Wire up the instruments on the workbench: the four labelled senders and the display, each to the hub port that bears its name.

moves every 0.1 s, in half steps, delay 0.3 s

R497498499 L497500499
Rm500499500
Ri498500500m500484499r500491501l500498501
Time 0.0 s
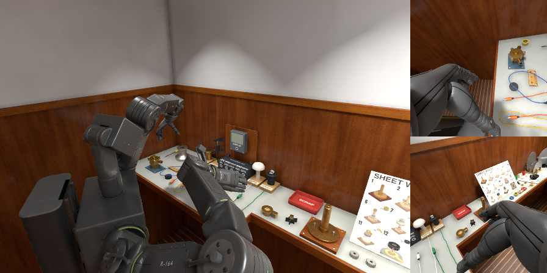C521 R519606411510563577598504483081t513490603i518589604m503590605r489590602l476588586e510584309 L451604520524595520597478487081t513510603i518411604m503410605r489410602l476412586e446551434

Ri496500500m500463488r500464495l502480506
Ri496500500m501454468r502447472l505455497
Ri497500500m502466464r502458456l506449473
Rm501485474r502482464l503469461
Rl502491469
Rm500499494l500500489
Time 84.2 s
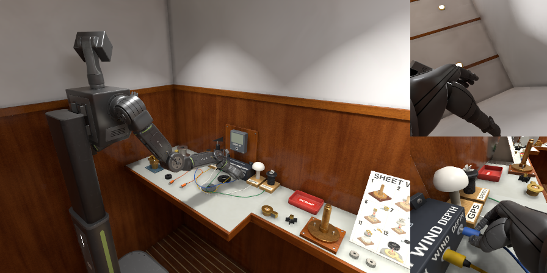C521 R549676533538580547572507431002t514530604i513552605m506538553r491536547l482535543e459622482 L389565585494430572443561555081t513510603i518411604m503410605r489410602l476412586e317628525

hold
hold
R504500507t505528486i506470484
R507500510t506531483i507468481
R507500514t506532482i507467480
R508498516
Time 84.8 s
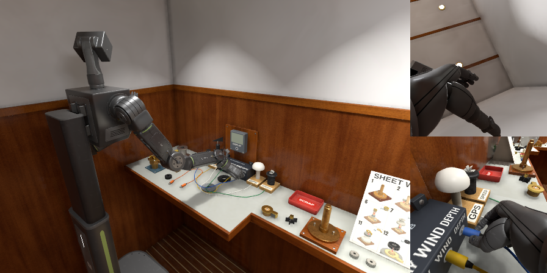C521 R549676533538580547572507431002t513531604i513552605m506538553r491536547l482535543e459622482 L389565585494430572443561555081t513510603i518411604m503410605r489410602l476412586e317628525

R508498516
R510498515t507531483i507467481
hold
hold
hold
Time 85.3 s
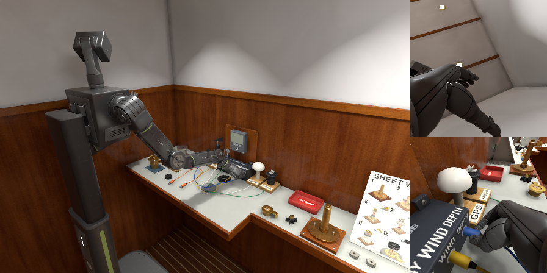C521 R550676534538580547571507430001t513531604i513552605m506538553r491536547l482535543e460621484 L389565584494430572443561555081t513510603i518411604m503410605r489410602l476412586e317628525

hold
R501498504t507524488i506473486m500500499
R497498499t506519492i504478491
R494498494t506515494i503482493e496506483
R491498494t505512496i503485495e496506483
Rt504509497i502487496e498504489
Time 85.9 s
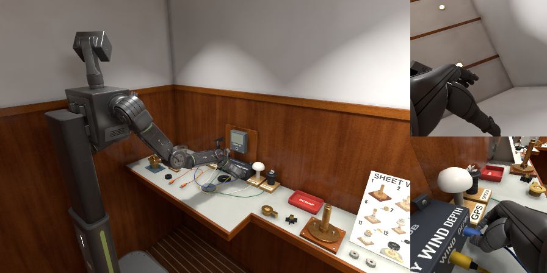C521 R550676534538580547571507430001t513531604i513552605m506538553r491536547l482535543e460621484 L389565584494430572443561555081t513510603i518411604m503410605r489410602l476412586e317628525

Rt502507498i501490497
Rt500505499i500492498m500500501
Rr500500501
Rt500506498i501491497
Rt500505498i501493498
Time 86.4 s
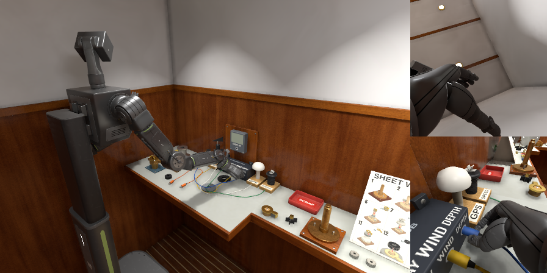C521 R549676534538580547572507431003t516530604i513552605m506538552r491536547l482535543e459622482 L389565585494430572443561555081t513510603i518411604m503410605r489410602l476412586e317628525

R496496498t500502499i500498499r500500499
R495492496t500499500i500501500r500500499
R488480489t500499500i500501500
R481466481502498499500t500498500i500502500
R472458475502486499500t500497500i500502500
R465458475501474497500t499493500i500505500m500500502r500499503l500499503
R456464481501462497500i500503500m500499506
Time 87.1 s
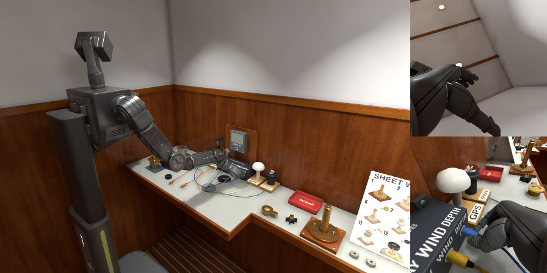C521 R548674533538580547572507431005t515528604i513554606m506538553r491536547l482535543e458624479 L389565585494430572443561555081t513510603i518411604m503410605r489410602l476412586e316628525

R454472487501458497500t498496500m500498506r500498503l500499505
R449480495501454497500m500499506r500499504
R450486499501454497500m500500502e501496421
R450492504501454497500m500500502r500500503
R451496506501454497500m500500502l501500501
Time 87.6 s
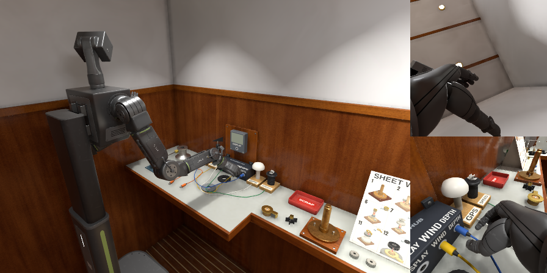C521 R540667529528579555585506448013t514521604i513558606m506536559r491534551l481534547e452627463 L389565585494430572443561555081t513510603i518411604m503410605r489410602l476412586e317628525

R452498507502452499500r500500502
R454498506502452499500
R455498508502454499500l500499501
R455498508501454497500
R458500508501454497500
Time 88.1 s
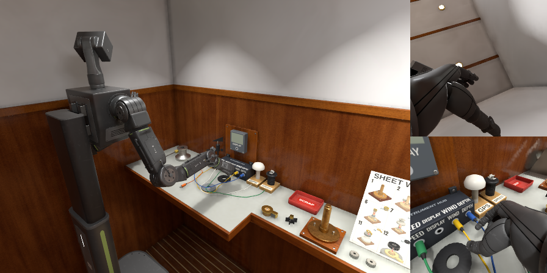C521 R530665530511578561597504477014t513521604i513558606m506536562r491534554l482534549e454625451 L389565585494430572443561555081t513510603i518411604m503410605r489410602l476412586e317628525

R458500508501454497500
R459500507502454499500
R459498507502454499500
R459498507502454499500
R459498507501454497500
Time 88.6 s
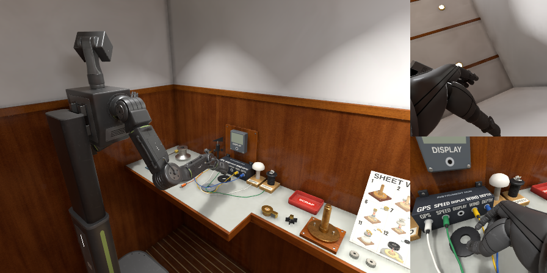C521 R519665533489578561599502515014t513521604i513558606m506536562r491534555l482533550e463617438 L389565585494430572443561555081t513510603i518411604m503410605r489410602l476412586e317628525

R459498507499454498500
R459498507499454498500
R461498509499452498500
R462498508501454497500
R467496505501456497500
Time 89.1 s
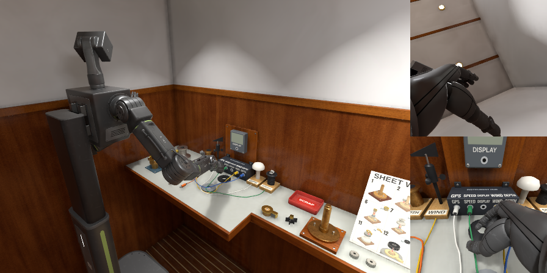C521 R510666535472578555590501545014t513521604i513558606m506536562r491534555l482533550e473607435 L389565585494430572443561555081t513510603i518411604m503410605r489410602l476412586e317628525

R469498504501460497500
R468496506501458497500
R462496511501456497500e494518513
R457494511501454497500
R457496511501454497500
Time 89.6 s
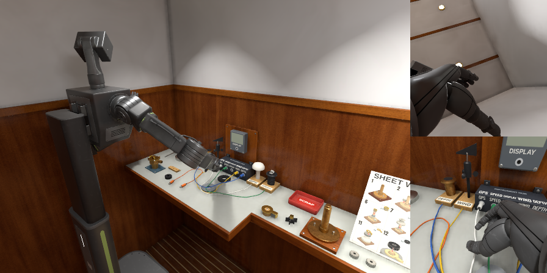C521 R501666536456579543570499572014t513521604i513558606m506536562r491534555l482533550e487593439 L389565585494431572443561555081t513510603i518411604m503410605r489410602l476412586e317628525

R458496513501454497500
R457498511501454497500
R457498511501454497500
R456498510501454497500
R457498511501454497500
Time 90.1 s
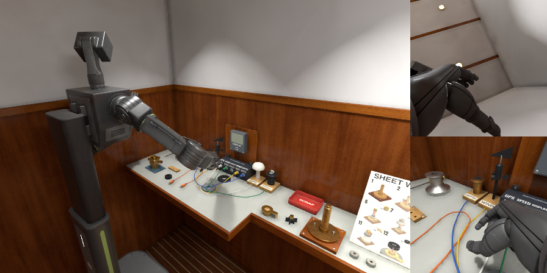C521 R492665538446580527542498591014t513521604i513558606m506536562r491534555l482533550e485597443 L389565585494430572443561555081t513510603i518411604m503410605r489410602l476412586e317628525

R455498512501454497500
R455498512501454497500
R454498511499454498500
R453498512499454498500
R453498512499454498500
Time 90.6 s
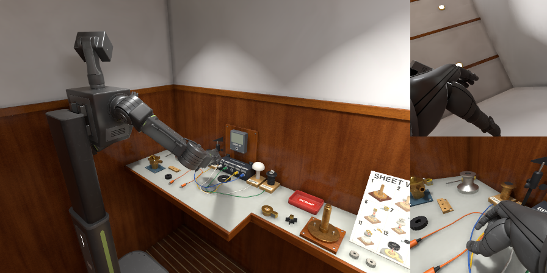C521 R483665540442581507508497600014t513521604i513558606m506536562r491534555l482533550e485601451 L389565585494430572443561555081t513510603i518411604m503410605r489410602l476412586e317628525

R453498512501454497500
R453498512501456497500
R450496511501456497500e501500552
R448498512501456497500
R448498512501454497500
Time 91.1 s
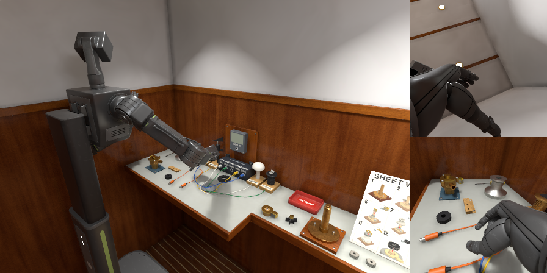C521 R474666542444582487474497596014t513521604i513558606m506536562r491534555l482533550e485604461 L389565585494430572443561555081t513510603i518411604m503410605r489410602l476412586e317628525

R446500512501454497500
R446504512501454497500e495494563
R443508508501454497500e497488564
R446514504501454497500e495486565
R448522501501456497500e488492565
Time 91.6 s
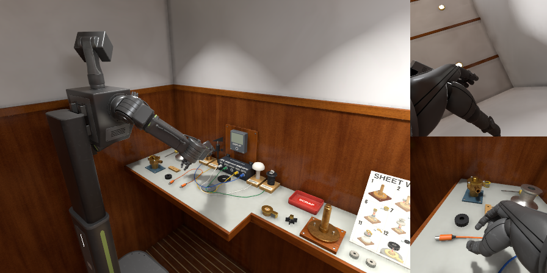C521 R463665544453583470443498582014t513521604i513558606m506536562r491534555l482533550e484604472 L389565585494431572443561555081t513510603i518411604m503410605r489410602l476412586e317628525

R455536493501462497500e482498557
R465548487499470498500e480502546
R479540485499482498500e485504531
R489524490
hold
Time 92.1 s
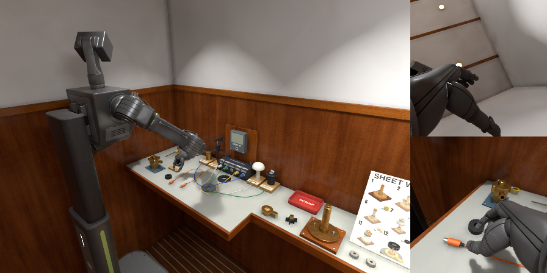C521 R452670545467584456419499559014t513521604i513558606m506536562r491534555l482533550e482603486 L389565585494431572443561555081t513510603i518411604m503410605r489410602l476412586e317628525

hold
hold
R494516483
R486532468
R484542465
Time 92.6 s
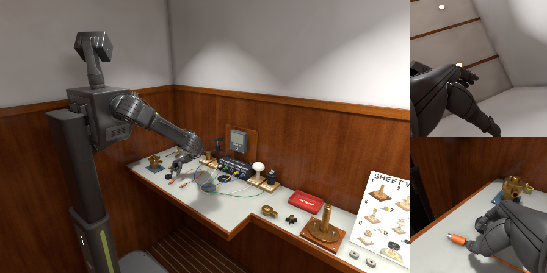C521 R450675543471584454415499552014t513521604i513558606m506536562r491534555l482533550e480603490 L389565585494430572443561555081t513510603i518411604m503410605r489410602l476412586e317628525

R487540473
R492532484502500499500
R495524492
R498514497
hold
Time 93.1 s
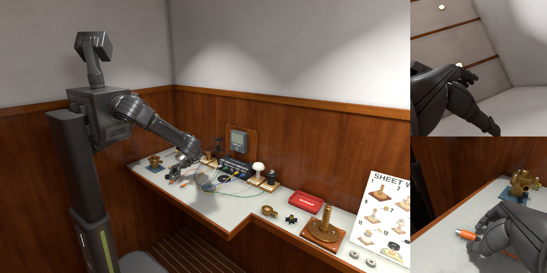C521 R447683538471584454415499552014t513521604i513558606m506536562r491534555l482533550e478607487 L389565585494430572443561555081t513510603i518411604m503410605r489410602l476412586e317628525

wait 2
Rt498499500
Rt498502500i499497500
Rt499505500i500495500
R499500498502500499500i500494500
Rt499505500i500493500
Rt499505500i500493500
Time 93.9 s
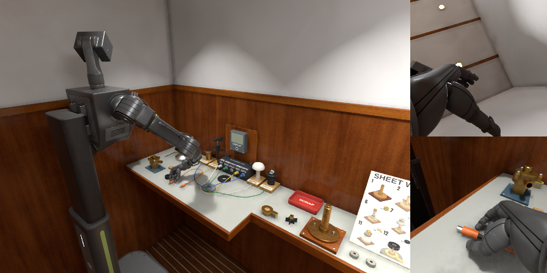C521 R447684538471584454415499552014t514521604i513558606m506536562r491534555l482533550e477607487 L389565585494430572443561555081t513510603i518411604m503410605r489410602l476412586e317628525

Ri500493500
R501498497t499501500i501493500
R501486497t500507497i502490496m499501499
R503472498t501515495i503483493m500500498r500500498l501500498
R506456501500512500500i502486494m500500497
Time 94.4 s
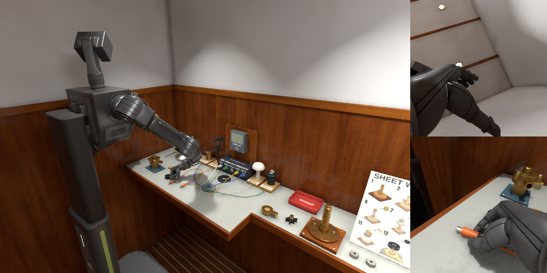C521 R447684538472585455415499552005t513527605i513552607m506536563r491534555l482533550e477607487 L389565585494430572443561555081t513510603i518411604m503410605r489410602l476412586e317628525

R508450502500526500500t502511497i501492497r500500497
R511448502500538500500m500500497l501500498
R512452504498544501500t502512497i502491497r500500498e533476445
R513454506499546503500m500500497r500500498l500500498e530476447
R513456506499546503500t501510497i501491497r500500498l500500498
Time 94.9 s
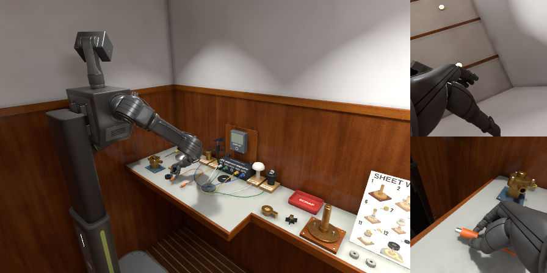C521 R448677538468585457420500560004t513526605i513549606m505536560r492533553l482533548e483604480 L389565585494430572443561555081t513510603i518411604m503410605r489410602l476412586e317628525

R515458505499544503500m500500497r500500498
R515460505498544501500r500500498l500501498
R515462505498544501500m500500498r500501498
R513464506498544501500m500501498
R514464507499544503500
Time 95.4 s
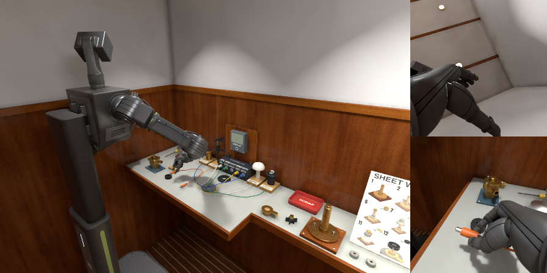C521 R451668540456584468441500581004t513527605i513550606m506536556r492533550l482533545e488599470 L389565585494430572443561555081t513510603i518411604m503410605r489410602l476412586e317628525

R514466507499544503500
R516466506498544501500
R516468506498544501500e514468467
R518468505500546500500
R519470504500546500500
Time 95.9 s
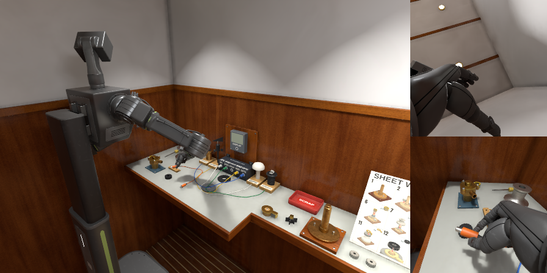C521 R454660542447583484471500596004t513527605i513550606m506538553r492534548l482534544e491595460 L389565585494430572443561555081t513510603i518411604m503410605r489410602l476412586e317628525

R521472503498546501500
R523474502499544503500
R524476501499544503500
R525478498499544503500
R525480498498544501500
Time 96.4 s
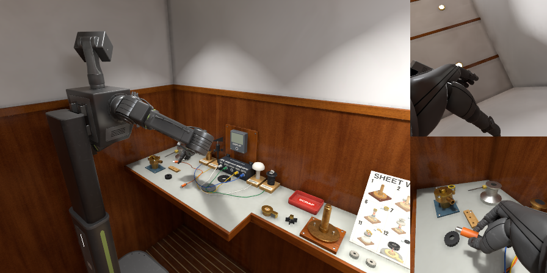C521 R459654544444583502505501600004t513527605i513550606m506538553r492534548l482534544e493588453 L389565585494430572443561555081t513510603i518411604m503410605r489410602l476412586e317628525

R527482497498544501500
R528486496500546500500
R530488495500546500500
R533490495500546500500t503512496i502489496r500501499l500501499
R533492495498546501500t503514495i502487495
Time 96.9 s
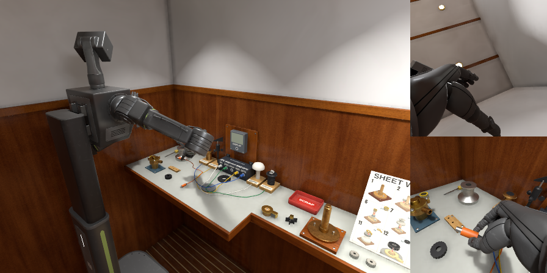C521 R465649544447582519537503593004t513527605i513550606m506538553r492534548l482534544e493586446 L389565585494430572443561555081t513510603i518411604m503410605r489410602l476412586e317628525

R532494494498546501500t503515495i503485494
R531496492498546501500t502517494i503483493r500501499
R531498492500544500500t502518493i503481492
R531498492500544500500t502519493e485520491
R531500492500544500500i501480491e485520495
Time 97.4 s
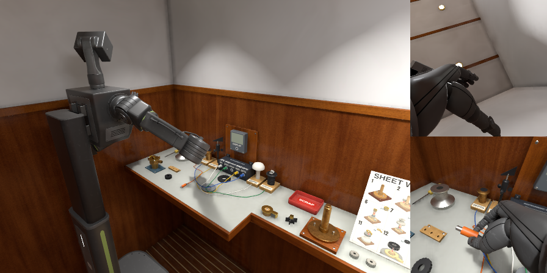C521 R473647544456582536568504573004t514528604i514550606m506538553r492535547l482535543e487591438 L389565585494430572443561555081t513510603i518411604m503410605r489410602l476412586e317628525

R530500490500546500500t505516494i496482492r499501500e484522498
R530502490498546501500t508513496i495484493
R530502490498546501500t509516494
R531502492497544499500t505519493
R529504493497544499500t501520492i503482492
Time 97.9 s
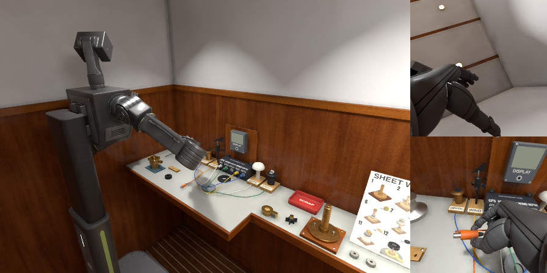C521 R481647542470582549589505546003t511528604i513549606m506537553r491536547l482535543e484596437 L389565585494430572443561555081t513510603i518411604m503410605r489410602l476412586e317628525

R529506493498544501500
R528508491498546501500i501481491
R531508492500546500500t503516494
R531508492499544498500t508517493i495480490
R532510494499544498500i501480492e485530529
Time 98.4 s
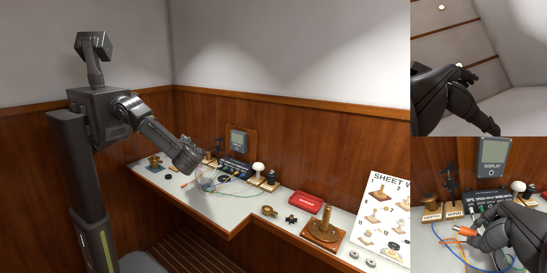C521 R488649541487583555599506514001t512529604i524548606m506537553r491536547l482535543e480602439 L389565585494430572443561555081t513510603i518411604m503410605r489410602l476412586e317628525

R530510495497544499500t505518494i502484494e480534532
R528508499500540500500t502520492i502482492e450558533
R523500514503534501500t500514496i501486495e372610545
R526510500500536500500t499516495i503484494e311630561
R531520485496542501500t498518494i503482493e315608575
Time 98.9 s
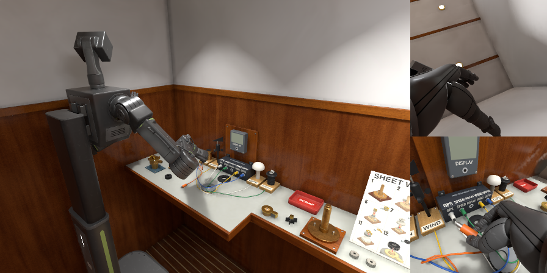C521 R495651540504583555598506484003t518528604i515549606m506537553r491536547l482535543e477608444 L389565585494430572443561555081t513510603i518411604m503410605r489410602l476412586e317628525

R534530475494546502500t498518493i503480492e352568584
R533528485496546501500e397538591
R536530493497544499500e430520586
R541536497499542498500
R552546499499534498500
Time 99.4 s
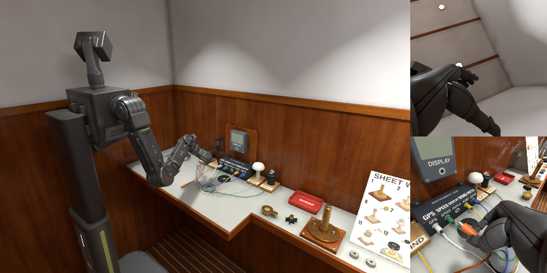C521 R503654539519584551588508453003t518529604i513550606m506537553r491536547l482535543e442630461 L389565585494431572443561555081t513510603i518411604m503410605r489410602l476412586e317628525

R569562503
R581572507
R585570514499502498500t497518493i503479491
R579560522
R564542532e555474548
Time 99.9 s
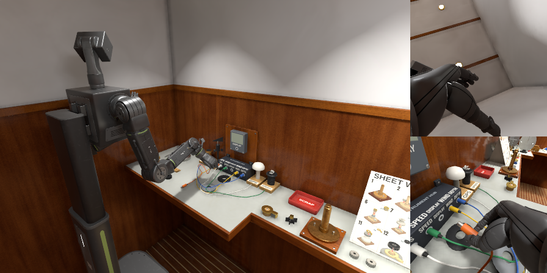C521 R513663538531584544574508433003t518529604i514550606m506537553r491536547l482535543e440631472 L389565585494431572443561555081t513510603i518411604m503410605r489410602l476412586e317628525

R547526532e550474539
R526512519
Rt503518493i501479490
Rt504516494i501480491
Rt503510497i500486495
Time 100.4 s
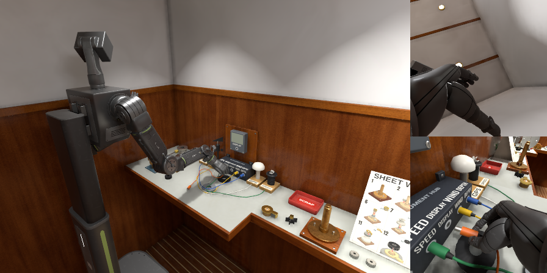C521 R529675544532585543573507432003t513529604i516550606m506537553r491536547l482535543e451626482 L389565585494431572443561555081t513510603i518411604m503410605r489410602l476412586e317628525

Rt502508498i501491497
Rt500509497
R501498502499498503500
R503498505493492507500
R506498506489490512500
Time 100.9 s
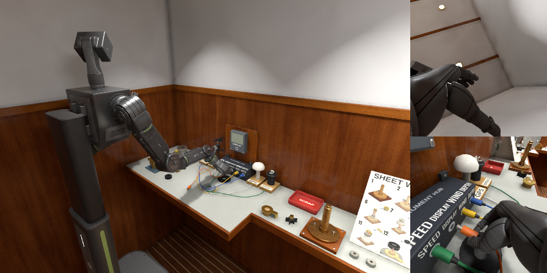C521 R530676545532584543574507433004t515527605i513550606m506537553r491536547l482535543e453625483 L389565585494430572443561555081t513510603i518411604m503410605r489410602l476412586e317628525

R508498509489492509500
R509498511
R509498511
R508498509
R506498506
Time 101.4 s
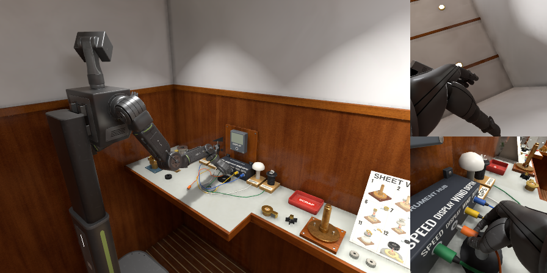C521 R532676546525588540576507436004t515527604i513550606m506537553r491536547l482535543e456623486 L389565585494430572443561555081t513510603i518411604m503410605r489410602l476412586e317628525

Rt501511497i502488496
Rt501513496i502486495
Rt502515495i503484494
Rt502516494i503482493
R499498503t503521492i504478490
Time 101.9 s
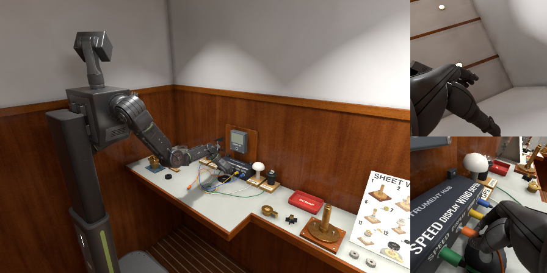C521 R533676547525589539576507436004t513528604i513550606m506537553r491536547l482535543e457622487 L389565585494430572443561555081t513510603i518411604m503410605r489410602l476412586e317628525

R502496506t503522491i504477489
R504496509
R505496511i504477489
R504496509
hold
